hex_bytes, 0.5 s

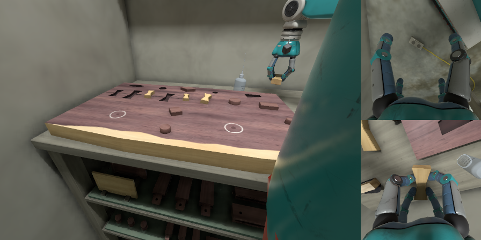R 382 144 581, 3 100 0, -20 0 98, 29, tips 0 -21 124, 25 0 123, 0 22 123, -21 0 122. L -205 662 -406, 0 100 0, 62 0 79, 126, tips 0 73 123, 73 0 123, 0 -73 123, -73 0 123. Base. Head -52 30. Camera 1040, 0 50 86, 100 0 0

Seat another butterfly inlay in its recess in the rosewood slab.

D956997F27F780570EE32800800800800800800800800800800800800800800800800800800000800800800800800800800800800800800800800800800800800
